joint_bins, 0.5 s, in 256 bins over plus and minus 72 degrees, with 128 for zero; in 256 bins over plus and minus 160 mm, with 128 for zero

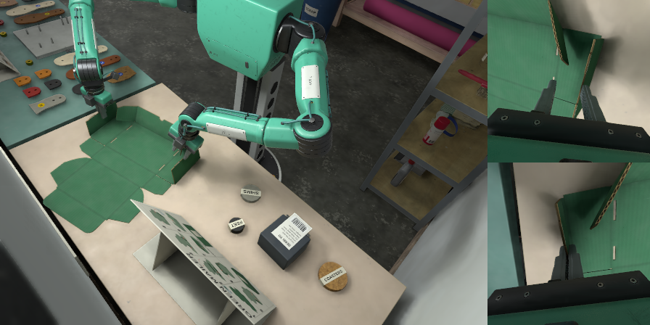R joints 89 61 -114 110 81 -68 47, 509 -345 56, -1 0 -100, -6 100 0, 2. L joints 85 33 -105 113 80 -59 85, 489 41 90, 2 -28 -96, -6 96 -28, 40. Torso joints 665. Base. Camera 1065 581 987, -58 -29 -76, -55 83 11

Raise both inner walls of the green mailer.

128 128 128 128 128 128 128 1 122 121 128 122 123 138 130 93 129 128 128 128
